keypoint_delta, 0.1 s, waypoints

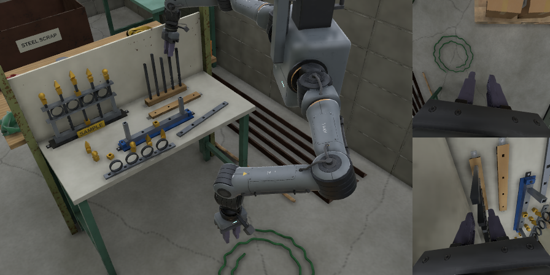R -253 995 1831, -21 97 -15, 60 0 -80, 30. L 29 1085 731, 0 100 0, -89 0 -45, 26. Base. Camera 1260, -3 66 75, 100 5 0

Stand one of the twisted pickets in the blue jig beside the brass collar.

R499502500501501500500501500 L500500500500500500500500500 B500500500
